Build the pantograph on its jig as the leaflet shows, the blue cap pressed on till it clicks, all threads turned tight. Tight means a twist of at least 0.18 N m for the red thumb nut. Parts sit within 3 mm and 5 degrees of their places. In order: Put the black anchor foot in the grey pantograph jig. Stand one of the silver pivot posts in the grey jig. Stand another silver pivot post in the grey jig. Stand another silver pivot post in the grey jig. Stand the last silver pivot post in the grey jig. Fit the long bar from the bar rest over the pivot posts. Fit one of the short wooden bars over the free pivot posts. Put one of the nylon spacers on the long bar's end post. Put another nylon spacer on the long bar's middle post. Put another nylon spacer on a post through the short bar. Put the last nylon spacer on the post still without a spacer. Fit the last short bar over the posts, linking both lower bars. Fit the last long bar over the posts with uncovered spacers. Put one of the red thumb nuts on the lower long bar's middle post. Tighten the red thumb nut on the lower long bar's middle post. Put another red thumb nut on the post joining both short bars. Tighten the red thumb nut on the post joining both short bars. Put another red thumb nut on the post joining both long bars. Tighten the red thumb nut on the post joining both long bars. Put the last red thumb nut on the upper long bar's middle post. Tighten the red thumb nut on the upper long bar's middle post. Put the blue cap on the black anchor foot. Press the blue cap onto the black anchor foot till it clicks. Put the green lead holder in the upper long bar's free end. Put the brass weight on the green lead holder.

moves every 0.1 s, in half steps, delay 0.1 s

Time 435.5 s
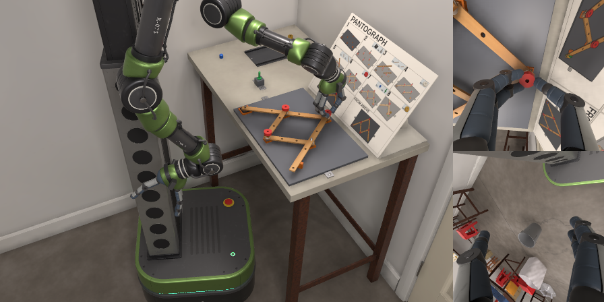C543 R430786497449584485585552500126t500425646i512574647m488574647e436672493 L570753564500600500591500542013t500516644i512484646m488487645e483676602

L498500502500550500500
L498500502500548498500
L498500502500534498500i500523489m500515493
hold
hold
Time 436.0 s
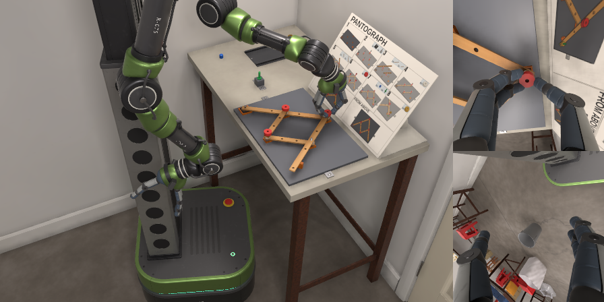C543 R430786497449584485585552500126t500425646i512574647m488574647e436672493 L570753564500600500599500515013t500516644i512484646m488487645e480677604

hold
Lt500483492i500518492m500512495
Lt500494498i500507498m500504499
Lt500501500i500499500m500499500
Lt500502500i500498500m500498500
L498500504t500503500i500498500m500496500
Lt500504500i500497500m500495500
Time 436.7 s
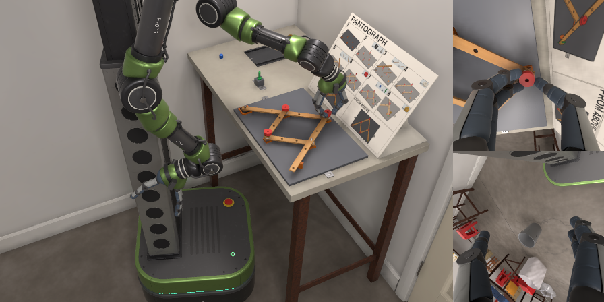C543 R430786497449584485585552500126t500425646i512574647m488574647e436672493 L570753564501600500599499514018t500519644i512481647m488486645e480677604

Lt500507501i500494500m500490501
L498500504m500489501
Lm500489501
Lm500495501
hold
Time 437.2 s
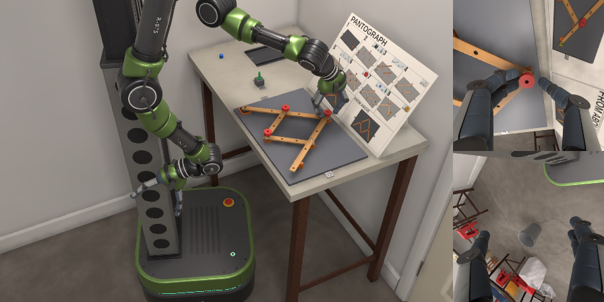C543 R430786497449584485585552500126t500425646i512574647m488574647e436672493 L570753565500600500599500514033t500525645i512475647m488474646e480677604

L498494500
L498488500
L498480500
L494474504t500502500i500499500
L473466519500496500500m500501500
